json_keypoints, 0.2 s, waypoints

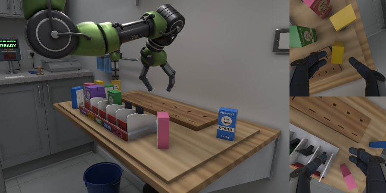R 441 -186 180, 31 6 -95, 54 -83 12, 55, tips 0 -37 146, 12 36 147, -12 36 147. L 558 325 146, 0 0 -100, 50 87 0, 56, tips 0 37 146, 12 -36 147, -12 -36 146. Base. Camera -68 -743 338, 60 76 -25, 78 -62 0
{"right": {"points": [404.6, -192.7, 294.3, 421.0, -154.6, 175.6, 461.5, -217.4, 184.9], "thumb": [0.0, -36.7, 145.6], "index": [11.5, 35.9, 146.5], "middle": [-11.5, 35.6, 146.6]}, "left": {"points": [558.1, 324.9, 265.5, 576.5, 357.7, 145.4, 538.7, 292.2, 145.6], "thumb": [0.0, 36.8, 145.8], "index": [11.5, -36.0, 146.9], "middle": [-11.5, -35.8, 146.5]}, "base": [0.0, 0.0, 0.000]}

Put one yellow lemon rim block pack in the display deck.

{"right": {"points": [404.6, -192.9, 294.3, 420.9, -154.6, 175.5, 461.6, -217.7, 184.9], "thumb": [0.0, -36.5, 145.3], "index": [11.5, 36.1, 146.5], "middle": [-11.5, 35.7, 146.6]}, "left": {"points": [558.0, 323.8, 264.9, 576.7, 357.2, 145.0, 539.2, 291.3, 144.8], "thumb": [0.0, 36.4, 145.8], "index": [11.5, -36.3, 147.0], "middle": [-11.5, -35.6, 146.5]}, "base": [0.0, -0.1, 0.000]}
